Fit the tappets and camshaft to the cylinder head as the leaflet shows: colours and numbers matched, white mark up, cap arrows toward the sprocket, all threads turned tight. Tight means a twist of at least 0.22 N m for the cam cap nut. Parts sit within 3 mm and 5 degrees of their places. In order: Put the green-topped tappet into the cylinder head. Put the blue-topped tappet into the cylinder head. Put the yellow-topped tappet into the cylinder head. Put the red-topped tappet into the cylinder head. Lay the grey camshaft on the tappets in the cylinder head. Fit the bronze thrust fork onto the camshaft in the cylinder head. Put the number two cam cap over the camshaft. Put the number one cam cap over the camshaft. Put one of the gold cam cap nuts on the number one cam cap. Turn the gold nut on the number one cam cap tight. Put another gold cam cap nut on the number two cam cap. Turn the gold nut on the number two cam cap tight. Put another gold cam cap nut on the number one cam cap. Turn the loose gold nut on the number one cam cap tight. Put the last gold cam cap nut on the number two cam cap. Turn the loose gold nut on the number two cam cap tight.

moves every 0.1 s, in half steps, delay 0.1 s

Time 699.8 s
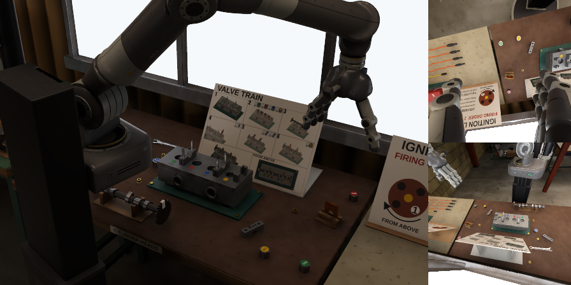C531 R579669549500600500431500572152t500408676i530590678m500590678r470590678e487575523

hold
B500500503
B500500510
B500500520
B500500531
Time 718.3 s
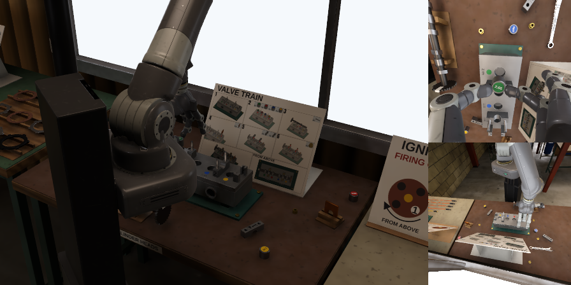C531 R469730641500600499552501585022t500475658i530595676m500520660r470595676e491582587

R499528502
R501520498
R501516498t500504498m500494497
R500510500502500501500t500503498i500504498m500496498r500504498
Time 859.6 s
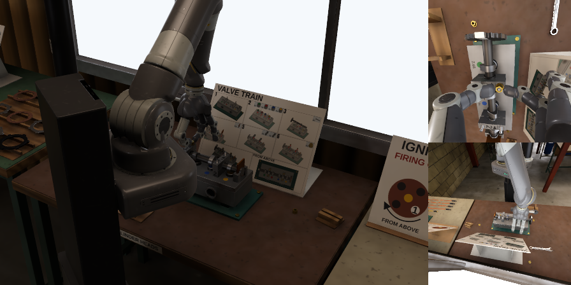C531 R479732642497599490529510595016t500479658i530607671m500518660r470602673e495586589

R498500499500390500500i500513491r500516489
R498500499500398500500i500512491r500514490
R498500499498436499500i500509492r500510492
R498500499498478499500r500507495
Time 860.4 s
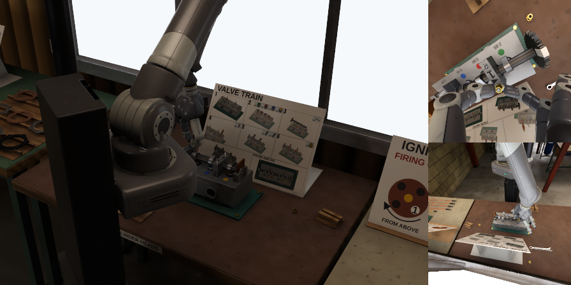C531 R479732642504599490460511591012t500482658i530620661m500516660r470624657e497588589

R502500504501508498500m500495500
R501500503500502500500t500501500m500495500
R501500503t500499500m500495500
Rt500500499m500499499
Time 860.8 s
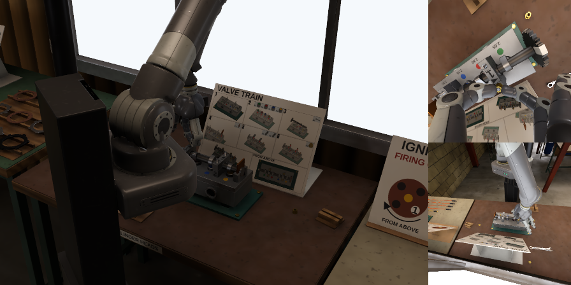C531 R479732643504599490462511592006t500482658i530619662m500512661r470625657e496587589

R500500500500502500500t500503498i500504496m500497497r500498502
R501500498500508500500t500504498i500501499m500497497r500493506
R500500500500518500500i500499500m500496498
R502500501500554500500t500504498i500499501m500495498r500492506
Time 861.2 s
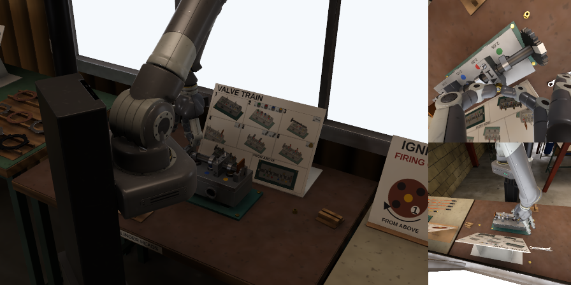C531 R479732643504599490469511594006t500483658i530617664m500512659r470620661e496587590

R503500499502588501500i500499501r500492506
R503500499502604501500t500505497i500499501m500494497r500492506
R503502499500606500500t500506497i500497502m500493497r500492505
R503502499500606500500i500495503m500492496r500492505e495492497
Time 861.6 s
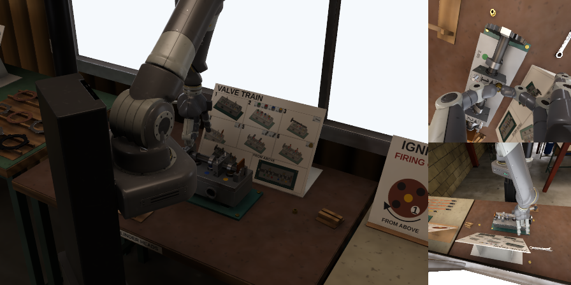C531 R480732643495599491550510586006t500483658i530613667m500512660r470609669e495586589

R504500498500606500500i500496503r500492505
R502502497500606500500i500494504r500492505
R502502497500606500500i500493504r500492504
R501502496500606500500i500497502
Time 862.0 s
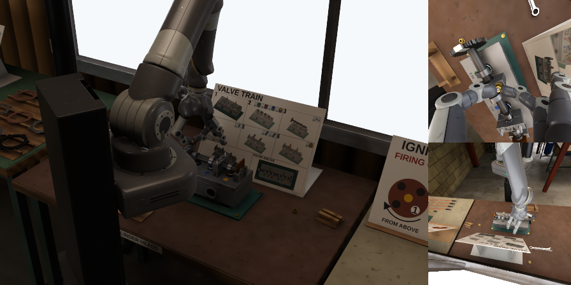C531 R480732642490599497594511532006t500483658i530607671m500512660r470601674e492583588

R499502497501598498500i500497502r500496502
R499500497501560498500i500496502r500496502
R500500500500520500500i500498501
hold
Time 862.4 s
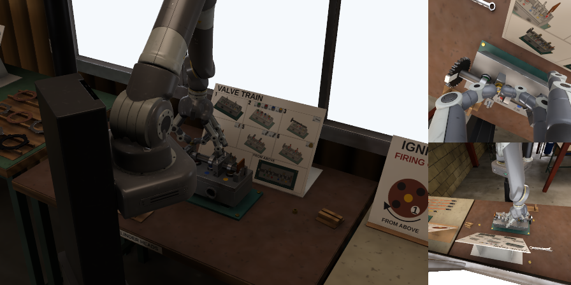C531 R480732642490599502598511485006t500483658i530603673m500512660r470595676e487580587

Ri500498501
Rt500505497i500498501m500494497
R500502500498500499500t500501499i500499500m500498499
R500502500500496500500t500499500i500501499m500501500r500501500
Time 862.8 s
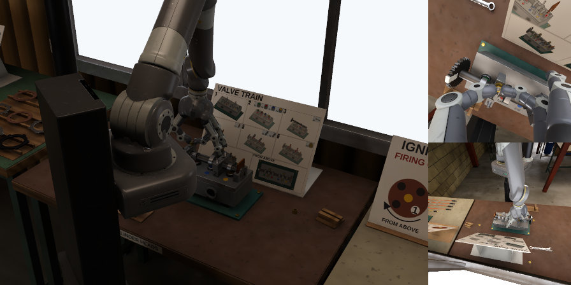C531 R480732642490599502598510485006t500483658i530601674m500512660r470595676e486580588

R499502502500456500500t500498500m500502500
R499500502500412500500t500496500i500501500m500504500
R498500503500392500500m500504500r500499500e535520502
R499500502498388499500r500499500
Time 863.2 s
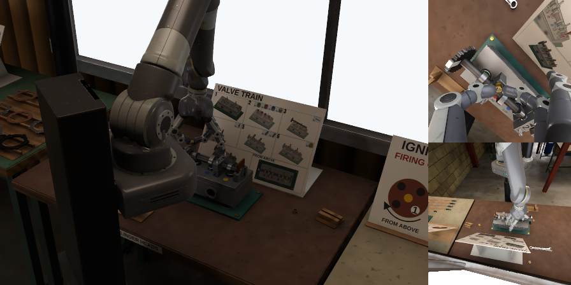C531 R480732642491599497592510539012t500480658i530603673m500515660r470596676e492583588

R499500502498388499500t500499500i500510493m500503500r500514492
R496500502500388500500i500516489r500519489
R497500501500388500500i500517488r500519488
R498500499498388499500t500501500i500512491r500516489
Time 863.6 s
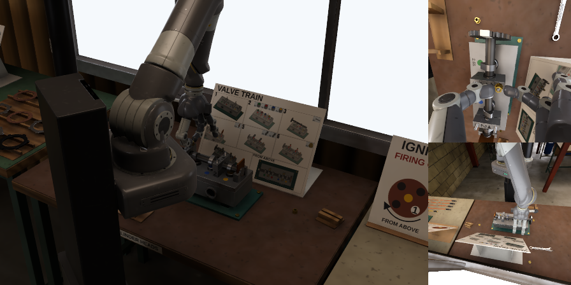C531 R479732643497600491530510595016t500479658i530617664m500518660r470612667e495586589

R498500499498388499500i500507494r500512491
R497500501498396499500r500508494e512508501
R498500499500438500500r500503497
R500500500500480500500i500502498
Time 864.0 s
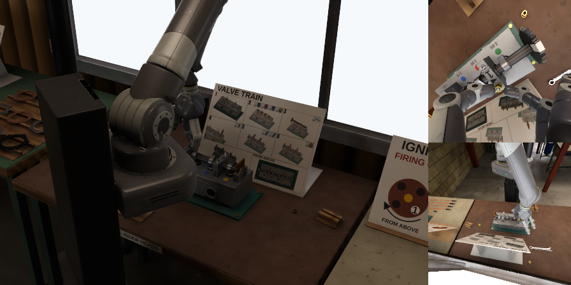C531 R479732643504599491460510591015t500480658i530623659m500518660r470623658e498588589

hold
R498500499i500503497r500501499
Rt500504500i500502498m500496500
R500500500500506500500t500505500
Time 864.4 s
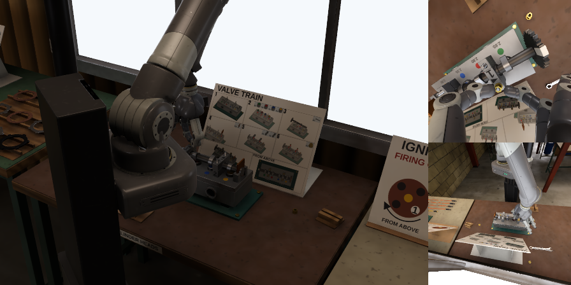C531 R479732643505599491460510591014t500480658i530622659m500517660r470624657e497588589

R500500500500510500500m500496500
Rt500499500i500503497m500495500
R497500501500498500500
Rm500495500
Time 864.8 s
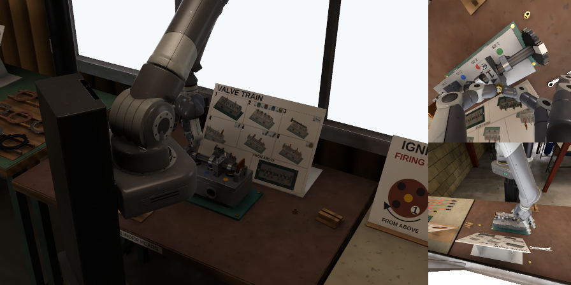C531 R479732643504599491463510592007t500482658i530621660m500512660r470624657e497588589

R500502500500502500500t500501499m500499499
R501500498500508500500t500504498i500501499m500497498r500496504
R501500498500520500500i500499501m500498498r500493506
R503500499500554500500t500504499i500498502m500496498r500493506
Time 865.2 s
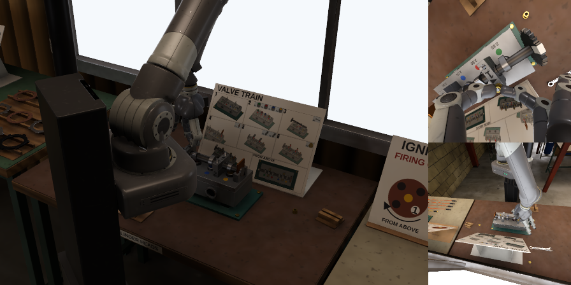C531 R479732643503599490475510596006t500482657i530619662m500512660r470620661e497588589

R503500499500588500500i500497502m500495498r500494505
R503502499500602500500t500505498i500495503m500494497r500493505
R504502498500606500500i500495504m500493497r500493505
R504502498500606500500t500505498i500492505m500492496r500493505
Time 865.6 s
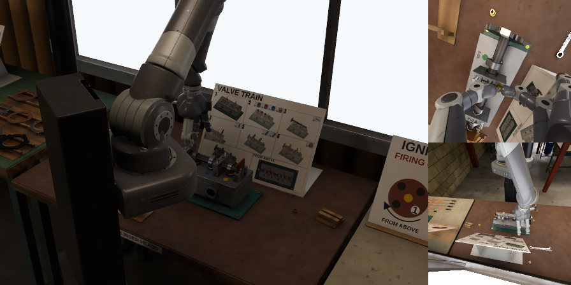C531 R479732643496599490541511590006t500483658i530615665m500512660r470613666e495586589

R502502497500606500500t500506497i500492505r500492505
R503502495500606500500i500493505r500492505
R502502494501604498500i500492505
R502502494501604498500i500492504r500494503
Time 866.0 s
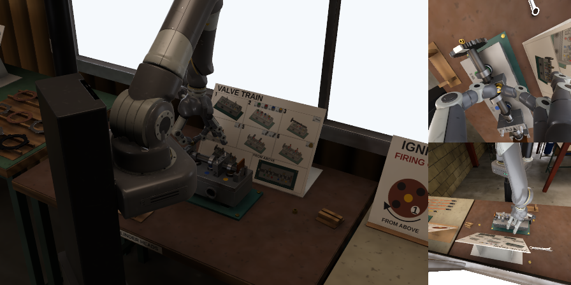C531 R480732642490599498597510522006t500483658i530604672m500512660r470604672e491583588

R502502494500598500500i500497501
R501502496500560500500i500497501m500491495r500495502e487492498
R501502496500520500500i500495502r500495502
hold
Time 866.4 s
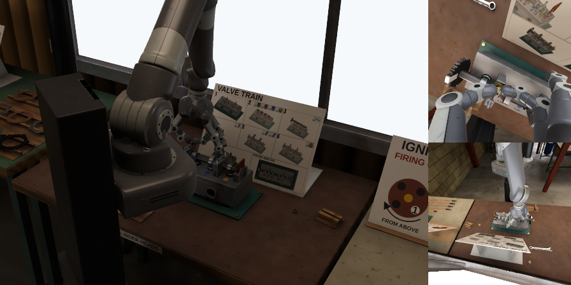C531 R480732642490599502598511485006t500483658i530600674m500512660r470598675e488581587

R499502497i500495502r500496502
R500500500500500500500
hold
hold
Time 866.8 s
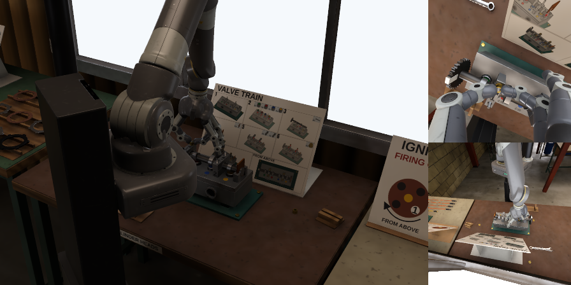C531 R480732642489599502598511484006t500483658i530595676m500512660r470594677e488581587

hold
R499500497t500505498m500492496
R499502497500494500500t500502499m500497498
R498502499498456499500t500499500m500501500
R498502499498412499500t500498500m500502500
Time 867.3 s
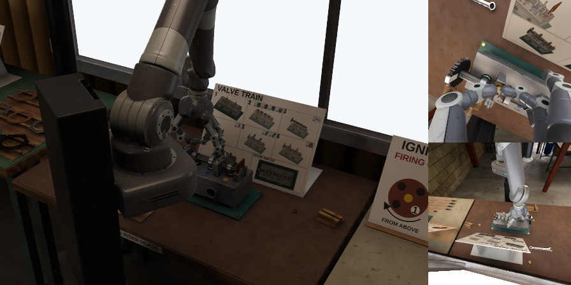C531 R480732642490599500599510498006t500483658i530595676m500513660r470594677e489581588

R497502501500392500500t500496500m500503500
R498500503500388500500t500496500m500503500
R498500503500388500500t500498500m500503500
R497500501500388500500t500499500i500504498m500503500r500504498
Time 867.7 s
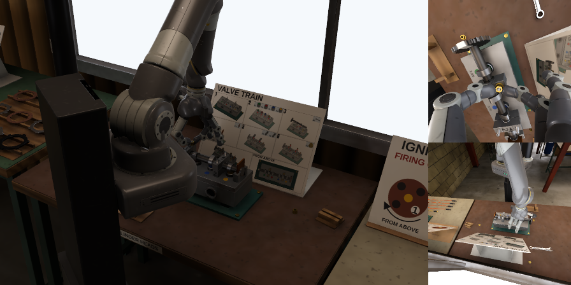C531 R479733642493600493567510573013t500480658i530595676m500516660r470594677e494585589

R498500499500388500500i500515492m500502500r500516491
R497498501498388499500i500517491r500523486e515514503
R497500501498388499500i500516490r500520488
R497500501498396499500i500514490r500515489
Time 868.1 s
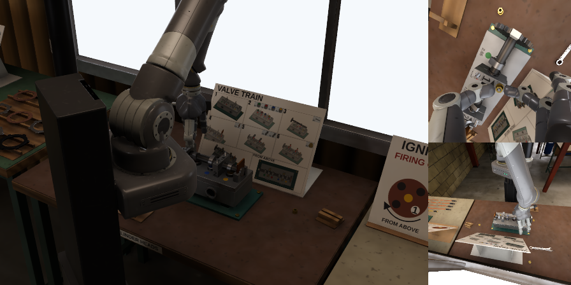C531 R479733642503599490478510597015t500479658i530613666m500518660r470618663e497588589

R498500499500436500500i500512491r500509493
R498500499500478500500i500509493
Ri500505496r500505496
hold
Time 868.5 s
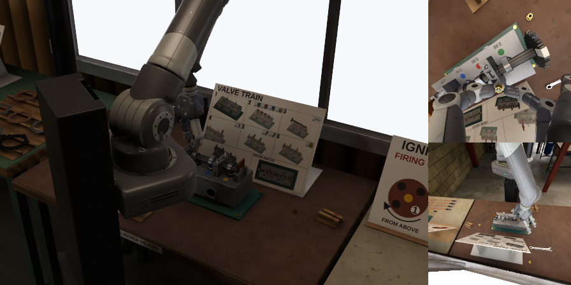C531 R479733642505599491459510591016t500479658i530623658m500518660r470623659e497588589

R500500500500500500500t500504500m500496500
R500500500500490500500t500505500m500495500
R500500500500482500500t500505500
Rt500504500m500495500
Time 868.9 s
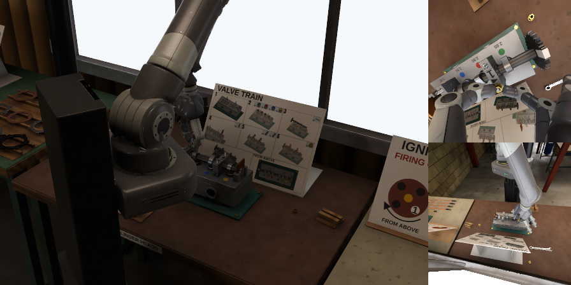C531 R479733642505599491453510588008t500483658i530624657m500514660r470623659e497588589

R502500501500502500500t500499500m500495500
R501500503500506500500t500499500m500499500
R502502501500506500500t500502498i500498501m500497498r500500499
R501502498500508500500i500494505m500497497r500498502
